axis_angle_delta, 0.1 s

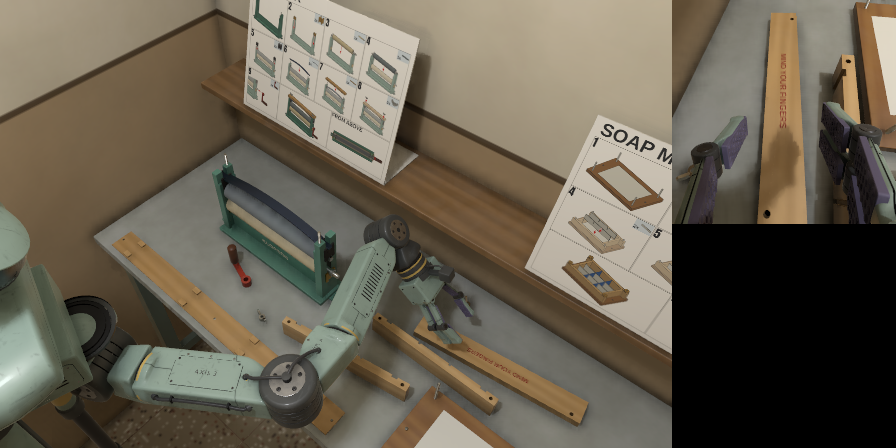R 871 -242 894, 29 -68 -67, -92 -39 0, 66. Base. Camera 340 -640 1911, 34 57 -75, 84 -54 -2

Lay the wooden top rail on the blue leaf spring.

position: 0.3 -0.7 -0.4; rotation: 0.98 0.22 0.00 0.7
